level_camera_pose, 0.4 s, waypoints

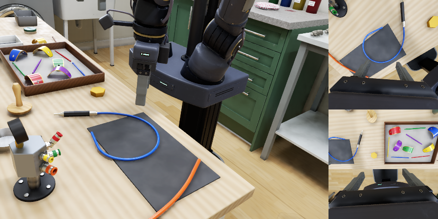R -190 156 826, 0 100 0, -67 0 74, 110. L -18 287 567, -3 100 1, 5 0 100, 74. Camera 416, 5 50 86, 99 -11 0
R452539457500600500433500574110 L496572392497600501505500600074

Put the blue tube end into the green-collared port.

R453539457 L484577387496600502533500594064
